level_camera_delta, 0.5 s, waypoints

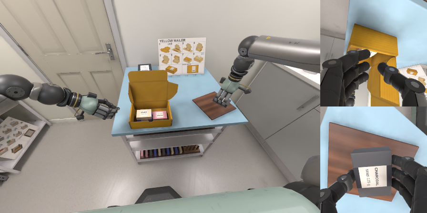R 383 461 486, 1 100 0, -71 1 -71, 54, tips 0 -37 145, 23 35 147, 0 35 147, -23 35 147. L -235 413 363, 65 70 30, -42 0 91, 13, tips 0 16 145, 23 -15 147, 0 -14 147, -23 -15 147. Base. Head -6 47. Camera 549, 0 73 68, 100 0 0

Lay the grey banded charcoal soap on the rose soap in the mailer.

R305466440500448500485t500516497i500491499m500491499r500490499 L499500500500500500501t500500500i500500500m500500500r500500500 B500500500
